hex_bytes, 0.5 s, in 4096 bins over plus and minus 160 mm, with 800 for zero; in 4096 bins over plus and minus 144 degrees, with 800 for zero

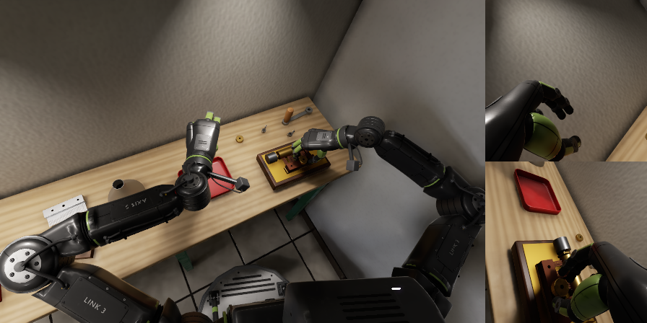R 275 704 413, -3 100 1, -94 -3 33, 30, tips 14 24 125, 24 70 125, 6 67 125, -10 42 56, -22 42 51. L -23 582 406, 1 76 65, -8 65 -76, 33, tips 15 -23 125, 23 -70 125, 6 -71 125, -10 -40 66, -22 -39 60. Base. Camera 799, 9 87 48, 99 -10 0

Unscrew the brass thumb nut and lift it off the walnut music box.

7EA7FA7F67FD7EBA8DAD28008008008008008008008118008047EA8678057ED84D7FC7FF806800800800A85800800800800800800800800800800800800800800800800800800
